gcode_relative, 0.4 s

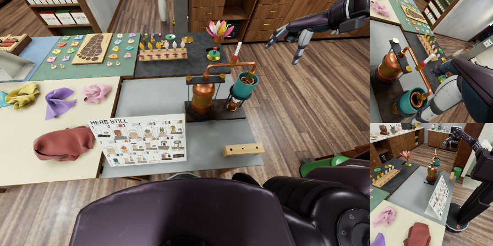R 474 -340 482, 5 1 -100, 86 50 5, 81, tips 13 -10 103, 20 88 105, 5 90 106, -9 34 55, -18 33 50. Base. Camera 115 -8 719, 47 -3 -88, -7 -100 0

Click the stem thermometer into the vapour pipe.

M2
